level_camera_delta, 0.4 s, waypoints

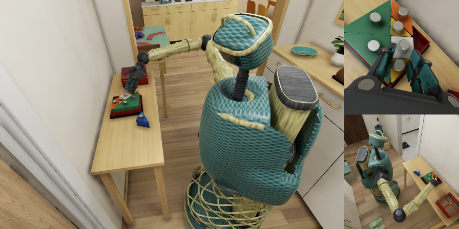R -329 672 1080, -48 77 -41, -65 -1 76, 35. Base. Camera 775, -3 65 76, 100 5 0

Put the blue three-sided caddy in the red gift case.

R518459460500505499500 B500500500
